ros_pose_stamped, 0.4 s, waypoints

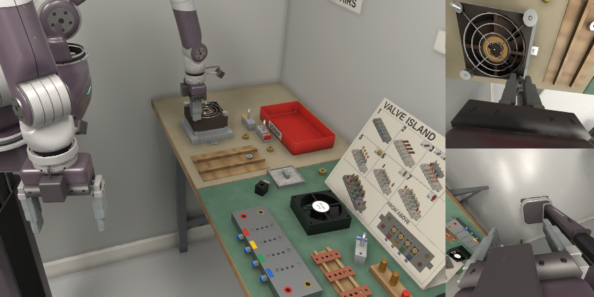R 218 -343 300, 0 0 -100, -100 -6 0, 94. L 392 388 103, 0 0 -100, 30 -95 0, 18. Base. Camera 455 -880 799, 2 84 -55, 100 -1 2
right_pose: {position: {x: 0.2182, y: -0.3430, z: 0.2997}, orientation: {x: -0.729, y: 0.684, z: -0.002, w: 0.000}}
right_gripper: {position: 0.0940}
left_pose: {position: {x: 0.3919, y: 0.3875, z: 0.1029}, orientation: {x: 0.989, y: 0.151, z: 0.001, w: 0.000}}
left_gripper: {position: 0.0175}
base: {forward: 0.0000, left: 0.0000, turn_left: 0.000}

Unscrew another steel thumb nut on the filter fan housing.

right_pose: {position: {x: 0.2177, y: -0.3432, z: 0.2996}, orientation: {x: -0.730, y: 0.684, z: -0.002, w: 0.001}}
left_pose: {position: {x: 0.3919, y: 0.3875, z: 0.1049}, orientation: {x: 0.998, y: -0.066, z: 0.001, w: 0.001}}
left_gripper: {position: 0.0325}
base: {forward: -0.0002, left: -0.0006, turn_left: 0.000}
